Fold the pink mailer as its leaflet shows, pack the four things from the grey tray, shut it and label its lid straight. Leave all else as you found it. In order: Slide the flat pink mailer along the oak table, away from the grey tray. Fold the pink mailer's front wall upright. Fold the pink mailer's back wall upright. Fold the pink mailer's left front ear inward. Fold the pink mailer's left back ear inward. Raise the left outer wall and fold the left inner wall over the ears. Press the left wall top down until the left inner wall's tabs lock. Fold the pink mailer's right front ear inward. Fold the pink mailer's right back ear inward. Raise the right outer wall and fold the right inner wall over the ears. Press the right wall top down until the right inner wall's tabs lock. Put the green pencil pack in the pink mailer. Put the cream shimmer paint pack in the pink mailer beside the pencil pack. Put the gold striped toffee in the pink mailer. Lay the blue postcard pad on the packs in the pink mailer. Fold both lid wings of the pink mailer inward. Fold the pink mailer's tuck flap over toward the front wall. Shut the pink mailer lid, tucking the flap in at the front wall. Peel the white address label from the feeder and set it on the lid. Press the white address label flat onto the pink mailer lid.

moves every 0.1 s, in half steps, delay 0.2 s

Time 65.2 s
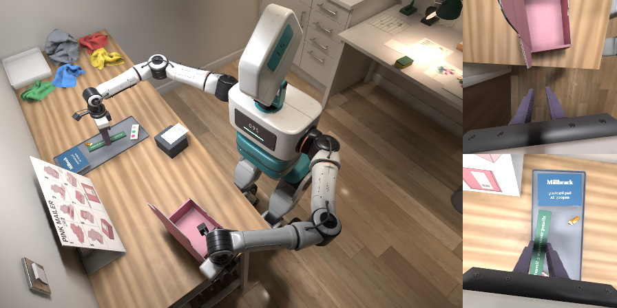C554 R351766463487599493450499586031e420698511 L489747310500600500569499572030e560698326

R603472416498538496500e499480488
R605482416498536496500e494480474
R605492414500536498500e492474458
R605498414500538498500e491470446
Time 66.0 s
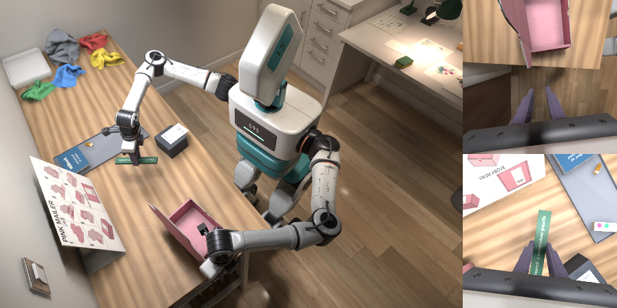C554 R396758427485599501503499600031e420687502 L489747310500600500569500572030e560698326

R605502414500536498500e510468399
R603500414498538498500e516474397
R601504412498538498500e524480392
R597508410498538500500
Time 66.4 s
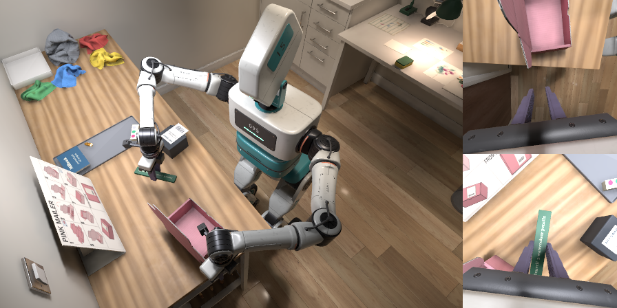C554 R419758408486599505531499595031e420680482 L489747310500600500569500572030e560698326

R595514408500538500500
R593516404498538498500
R592516402498532498500
R591516405498522500500
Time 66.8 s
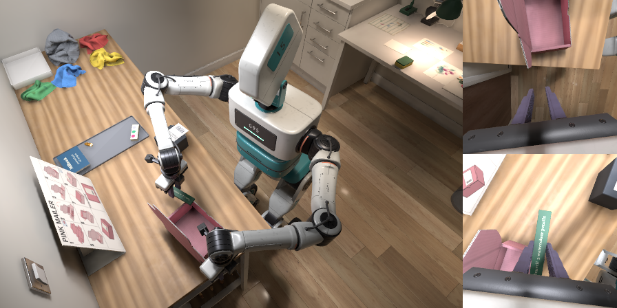C554 R438760391488599509554499584031e428677457 L489747310500600500569500572030e560698326

R585516411498514500500
R572514422
R547510447
R519504477
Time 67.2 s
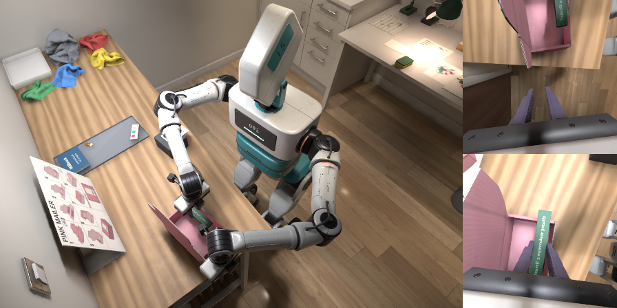C554 R460764369490599511569499572031e442681434 L489747310500600500569500572030e560698326

R502500496
hold
hold
hold
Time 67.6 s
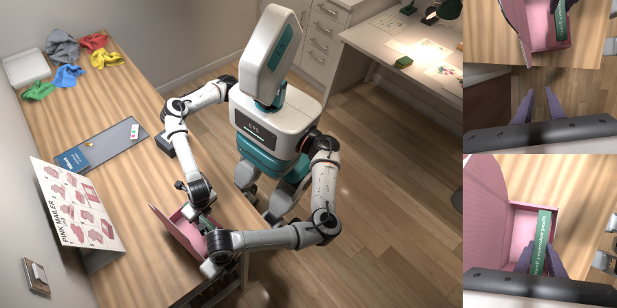C554 R465765364490599510569500573031e448684427 L489747310500600500569500572030e560698326

R502536498
R504574496
R504588498
R500582500
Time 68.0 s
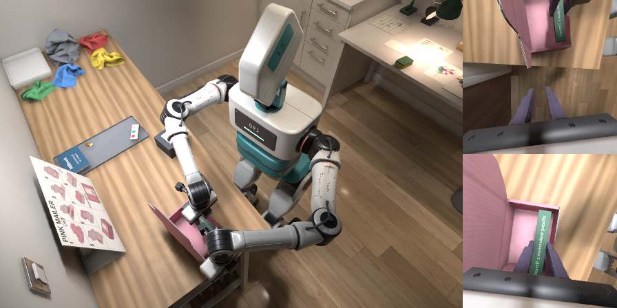C554 R465770364490599510569499573031e448685427 L489747310500600500569500572030e560698326

R500564500
R500540500500500500510
R500520500
hold
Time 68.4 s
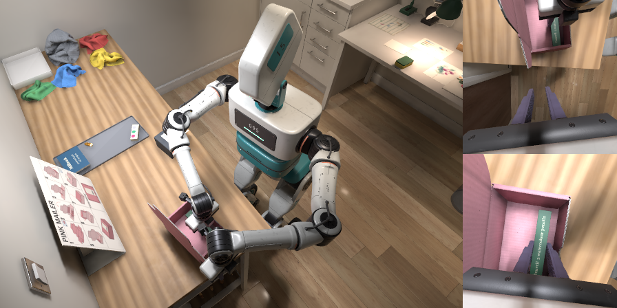C554 R465786364490599510569499573031e448694424 L489747310500600500569500572030e560698326

hold
hold
hold
R500456500
R500412500
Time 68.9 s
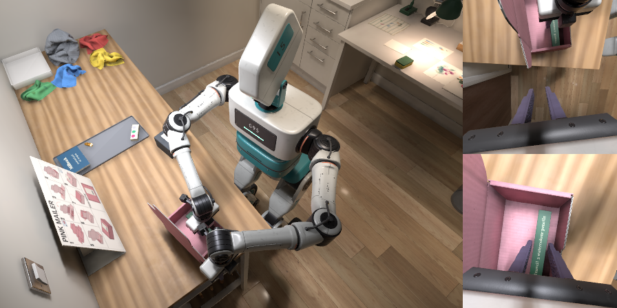C554 R465787364490599510569499573041e448696424 L489747310500600500569500572030e560698326

R496386504
R487386515500500500500
R457420545498494498500
R426464576498488496500
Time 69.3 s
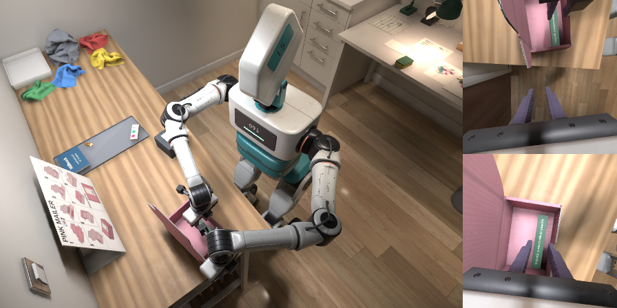C554 R465768364490599509569500573041e448687426 L489747310500600500569500572030e560698326

R411490593498484492500e418480609
R410498597495480490540
R412500597495480490540
R414502597497480490540
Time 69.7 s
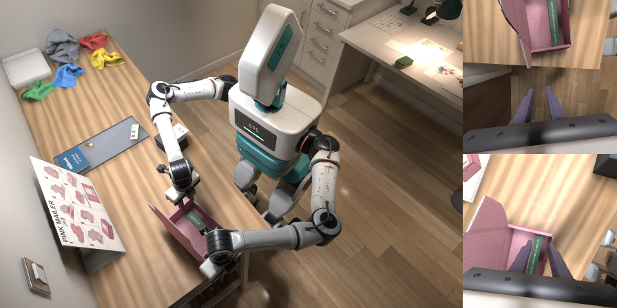C554 R451760378492600506563500578041e434679444 L489747310500600500569500572030e560698326

R416502599498478492540
R420502603496478492540
R424504607495480490540
R426506611495480490500e493528621
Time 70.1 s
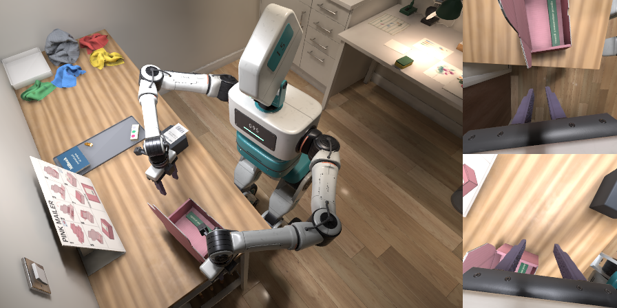C554 R430760402500600501547499588081e421682472 L489747310500600501569500572030e560698326

R430504610498478492500
R432504610498478492500
R430506610499478490500
R428506610501478490500
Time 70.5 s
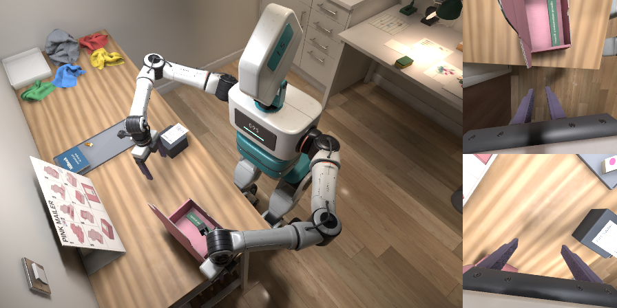C554 R414761426507600497532500595112e419688499 L489747310500600500569500572030e560698326

R428504610501478490500
R430504610499480490500
R430504610499480490500
R428504610500478492500e509508521
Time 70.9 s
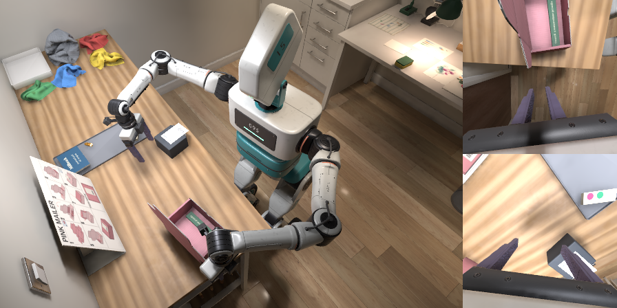C554 R400762447515599498518499598112e422696516 L489747310500600500569500572030e560698326

R428504608502478492500
R428506608502478492500
R430512608502480492500
R434522602500484494500
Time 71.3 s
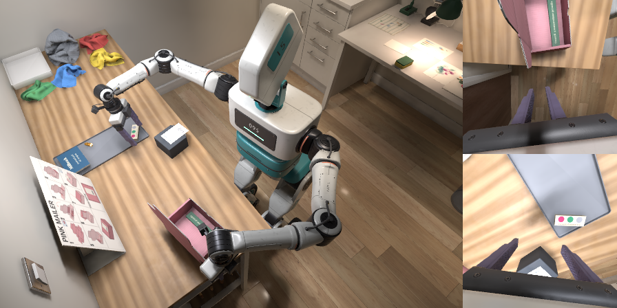C554 R383764474524597500501500600112e424699522 L489747310500600500569500572030e560698326

R452544573502490498500
R470558540
R485542515
hold
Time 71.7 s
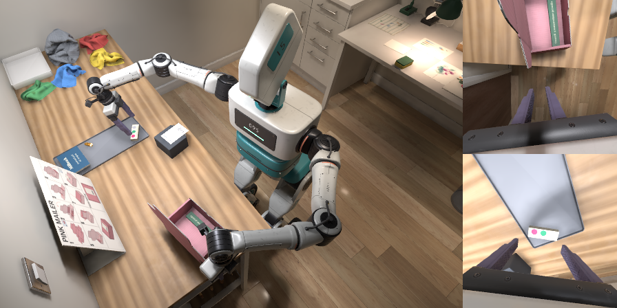C554 R371771493528596502491501600112e422701519 L489747310500600500569500572030e560698326

R498500498
R498498498500500500500
hold
hold
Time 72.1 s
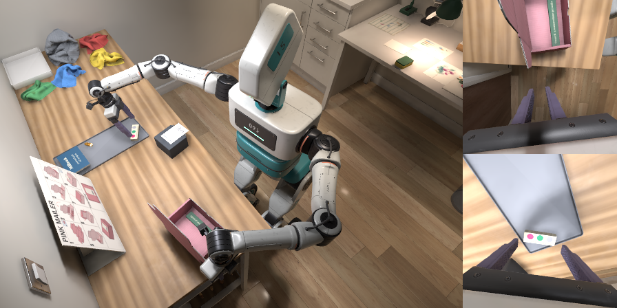C554 R370774494527596503491500600112e422703517 L489747310500600500569500572030e560698326

R504522502501500488495
R506544502503500476500
R506550498503500478500
R504542498
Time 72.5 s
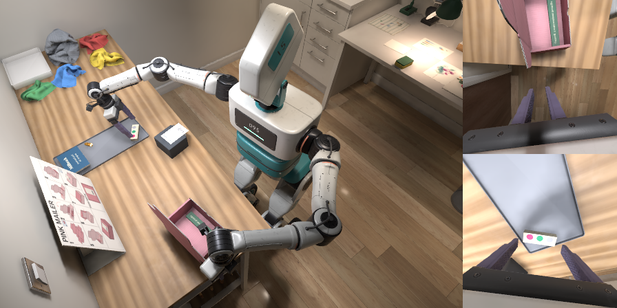C554 R370777495534594503491500600112e420703514 L489747310500600500569500572030e560698326

R502528502500500498500
R500514500
R498504500
hold
